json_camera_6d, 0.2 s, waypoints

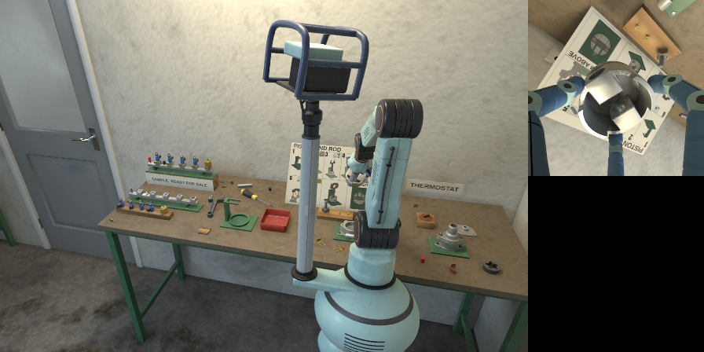R 381 -5 1507, 7 45 89, -100 -1 8, 76, tips 0 -45 146, 41 23 146, -39 22 146. Base. Camera 996, -3 -87 -49
{"arm": {"position": [0.381, -0.005, 1.507], "rotation": [-0.048, 0.892, -0.449, -0.996, -0.011, 0.084], "gripper": 0.076, "thumb": [0.000, -0.045, 0.146], "index": [0.041, 0.023, 0.146], "middle": [-0.039, 0.022, 0.146]}, "base": [0.000, 0.000, 0.000]}

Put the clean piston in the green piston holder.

{"arm": {"position": [0.381, -0.006, 1.506], "rotation": [-0.048, 0.893, -0.448, -0.996, -0.011, 0.084], "gripper": 0.061, "thumb": [0.000, -0.036, 0.145], "index": [0.027, 0.015, 0.144], "middle": [-0.028, 0.015, 0.144]}, "base": [-0.001, 0.006, 0.000]}
